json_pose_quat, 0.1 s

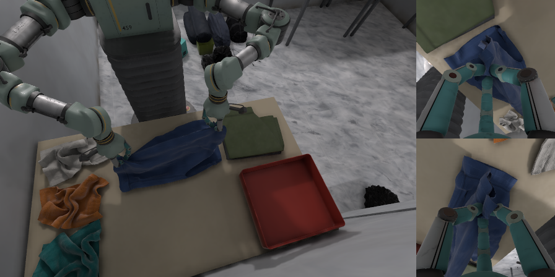R 537 -179 141, 11 0 -99, -99 10 -11, 4, tips 0 -12 146, 5 4 147, -12 2 146. L 521 199 211, 11 -1 -99, 99 -1 11, 6, tips 0 14 144, 9 -4 146, -9 -2 144. Base. Camera 885 30 897, -41 16 -90, 28 96 5
{"right": {"position": [0.537, -0.179, 0.141], "rotation": [0.042, -0.670, 0.741, -0.035], "gripper": 0.004, "thumb": [0.000, -0.012, 0.146], "index": [0.005, 0.004, 0.147], "middle": [-0.012, 0.002, 0.146]}, "left": {"position": [0.521, 0.199, 0.211], "rotation": [0.040, 0.710, 0.702, 0.036], "gripper": 0.006, "thumb": [0.000, 0.014, 0.144], "index": [0.009, -0.004, 0.146], "middle": [-0.009, -0.002, 0.144]}, "base": [0.000, 0.000, 0.000]}

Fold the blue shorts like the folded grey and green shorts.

{"right": {"position": [0.567, -0.182, 0.152], "rotation": [0.053, -0.674, 0.735, -0.047], "gripper": 0.029, "thumb": [0.000, 0.012, 0.130], "index": [-0.027, -0.015, 0.117], "middle": [0.021, -0.012, 0.121]}, "left": {"position": [0.554, 0.203, 0.234], "rotation": [0.053, 0.708, 0.703, 0.050], "gripper": 0.020, "thumb": [0.000, -0.007, 0.132], "index": [-0.022, 0.013, 0.119], "middle": [0.020, 0.011, 0.121]}}
